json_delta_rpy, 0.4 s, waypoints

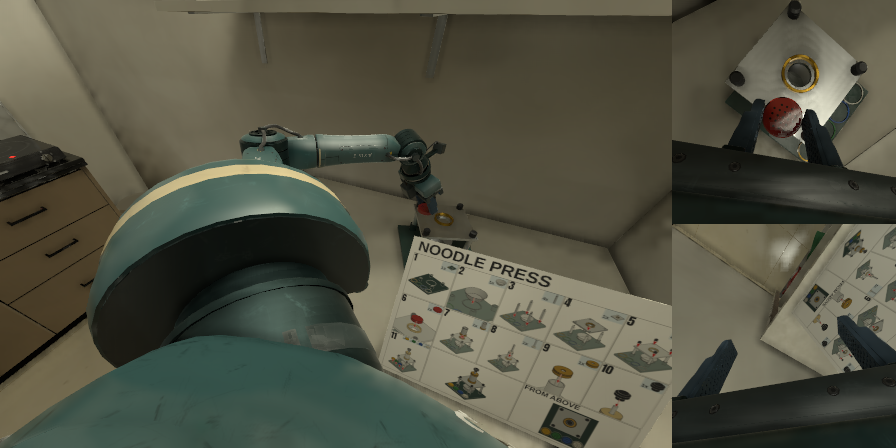R 407 -90 360, 0 0 -100, 0 100 0, 110. L 513 475 178, 49 -3 -87, -2 -100 2, 42. Base. Head 66 42. Camera 63 77 589, 30 69 -66, 92 -40 0

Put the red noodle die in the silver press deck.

{"right": {"position": {"x": 0.1, "y": -0.2, "z": 0.0}}, "left": {"position": {"x": 62.5, "y": -19.6, "z": -16.9}, "rotation": {"roll": 0.0, "pitch": -0.6, "yaw": 3.5}, "grip": 0.29}, "base": {"forward": 0.2, "left": 0.0, "turn_left": 0.0}}
